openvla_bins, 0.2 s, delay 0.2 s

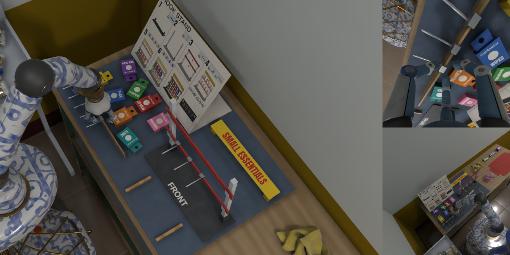R -315 -39 1857, 1 44 90, 84 -49 23, 32, tips 0 -24 147, 21 12 146, -21 12 147. Base. Camera 1674, 5 -48 -87

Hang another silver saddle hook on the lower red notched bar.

128 128 128 128 128 128 32 128 130 128 126 127 128 130 127 128 128 128 128
